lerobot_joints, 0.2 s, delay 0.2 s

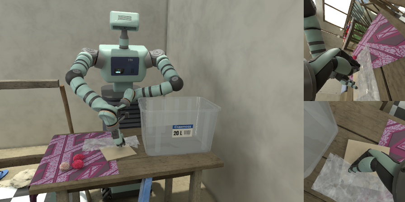R joints 83 34 -91 59 125 -64 71, 548 -68 634, -64 41 -64, 68 -7 -73, 0, tips 13 35 106, 14 46 106, 5 38 53. L joints 76 26 -96 115 15 -73 83, 401 -98 697, 44 -11 -89, -37 88 -29, 0, tips 12 -37 103, 18 -43 106, 3 -42 105. Torso joints 142. Camera 1529 -192 1109, -93 26 -24, 26 97 2
{"right_j1.pos": 82.8, "right_j2.pos": 33.5, "right_j3.pos": -91.4, "right_j4.pos": 59.2, "right_j5.pos": 124.9, "right_j6.pos": -64.0, "right_j7.pos": 71.1, "right_grip.pos": 0, "right_thumb_x.pos": 12.5, "right_thumb_y.pos": 35.5, "right_thumb_z.pos": 105.7, "right_index_x.pos": 13.6, "right_index_y.pos": 45.9, "right_index_z.pos": 106.2, "right_middle_x.pos": 5.4, "right_middle_y.pos": 37.7, "right_middle_z.pos": 53.3, "left_j1.pos": 76.2, "left_j2.pos": 26.1, "left_j3.pos": -96.1, "left_j4.pos": 115.0, "left_j5.pos": 14.7, "left_j6.pos": -73.2, "left_j7.pos": 83.5, "left_grip.pos": 0, "left_thumb_x.pos": 11.7, "left_thumb_y.pos": -36.6, "left_thumb_z.pos": 103.1, "left_index_x.pos": 18.3, "left_index_y.pos": -43.0, "left_index_z.pos": 105.8, "left_middle_x.pos": 3.3, "left_middle_y.pos": -41.5, "left_middle_z.pos": 105.4, "t1.pos": 142.4}

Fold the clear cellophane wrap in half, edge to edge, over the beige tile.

{"right_j1.pos": 82.9, "right_j2.pos": 33.6, "right_j3.pos": -91.4, "right_j4.pos": 59.3, "right_j5.pos": 124.9, "right_j6.pos": -64.0, "right_j7.pos": 71.1, "right_grip.pos": 0, "right_thumb_x.pos": 13.6, "right_thumb_y.pos": 50.9, "right_thumb_z.pos": 100.8, "right_index_x.pos": 16.7, "right_index_y.pos": 28.9, "right_index_z.pos": 100.2, "right_middle_x.pos": 5.4, "right_middle_y.pos": 37.5, "right_middle_z.pos": 53.2, "left_j1.pos": 71.9, "left_j2.pos": 29.8, "left_j3.pos": -99.9, "left_j4.pos": 109.4, "left_j5.pos": -2.0, "left_j6.pos": -58.9, "left_j7.pos": 85.9, "left_grip.pos": 0, "left_thumb_x.pos": 12.2, "left_thumb_y.pos": -38.0, "left_thumb_z.pos": 102.7, "left_index_x.pos": 18.0, "left_index_y.pos": -40.9, "left_index_z.pos": 105.4, "left_middle_x.pos": 3.5, "left_middle_y.pos": -40.0, "left_middle_z.pos": 104.6, "t1.pos": 142.3}
